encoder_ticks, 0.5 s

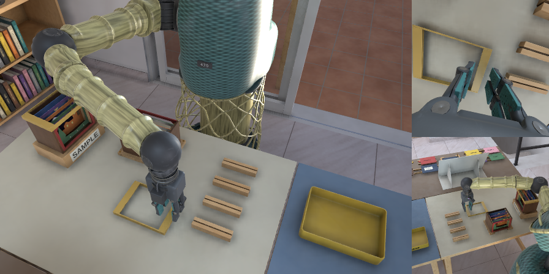R joints 102 14 81 83 103 86 -109, 789 117 48, -1 0 -100, 6 100 0, 34. Torso joints 521. Camera 1184 362 804, -64 -23 -73, -34 94 0
3207,2206,2969,2989,3215,3024,807,34,521

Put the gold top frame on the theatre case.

3196,2206,2960,2992,3205,3010,809,34,521
